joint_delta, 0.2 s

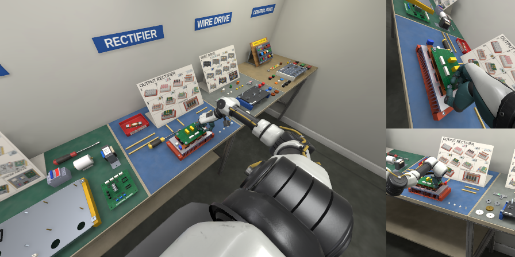R joints 1 58 90 89 -62 -52, 424 -448 83, 7 6 -100, 71 69 9, 6, tips 17 32 107, 18 62 108, 6 43 74, -10 40 65, -21 39 59. Torso joints 447. Base. Head -40 48. Camera 51 -57 699, 51 -43 -74, -64 -77 0

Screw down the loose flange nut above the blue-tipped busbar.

R500499500498500502494t500505500i500495500m500500500r500500500l500500500 B500500500
